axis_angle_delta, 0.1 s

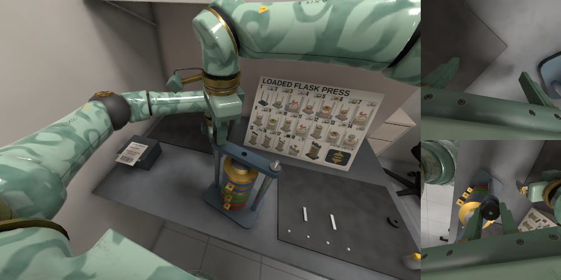R 396 120 275, 1 -1 -100, 80 60 0, 30. L 542 193 63, 0 2 -100, -83 -55 -1, 110. Base. Camera 133 32 538, 64 27 -72, 39 -92 0

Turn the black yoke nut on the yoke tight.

right position: 0.0 0.0 0.1; rotation: 0.01 -0.02 -1.00 28.1; gripper: 2.1
left position: 0.0 0.0 0.0
base: 0.0 0.0 0.0
